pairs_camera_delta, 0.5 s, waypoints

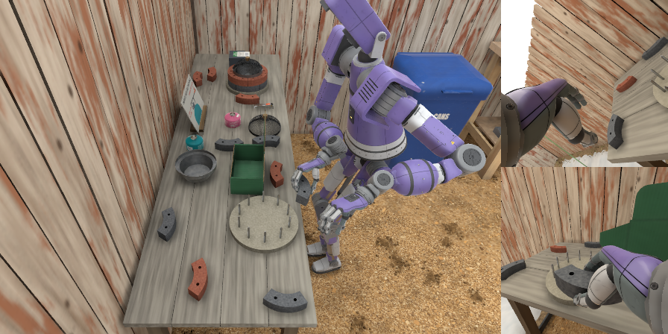R 213 91 1380, -18 98 4, -97 -17 -16, 40, tips 15 18 124, 20 75 125, 5 72 125, -14 73 122. L 255 198 1112, -38 91 16, 81 24 54, 61, tips 15 -9 124, 21 -85 126, 4 -85 125, -12 -85 122. Base. Camera 1109, 1 -74 -67

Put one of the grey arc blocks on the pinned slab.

R: position x=+0 y=-2 z=+0 rotation rx=+0.0 ry=+0.0 rz=+0.0 grip=-15 thumb thumb_x=+3 thumb_y=+40 thumb_z=-15 index index_x=+0 index_y=-25 index_z=-7 middle middle_x=+1 middle_y=-13 middle_z=-4 ring ring_x=+0 ring_y=-5 ring_z=-1 | L: position x=+0 y=-1 z=+0 rotation rx=-0.1 ry=+0.0 rz=+0.0 grip=+1 thumb thumb_x=+0 thumb_y=+0 thumb_z=+0 index index_x=+0 index_y=-1 index_z=-1 middle middle_x=+0 middle_y=+1 middle_z=+0 ring ring_x=+0 ring_y=+0 ring_z=+0 | base forward=+2 left=+51 turn_left=-0.1
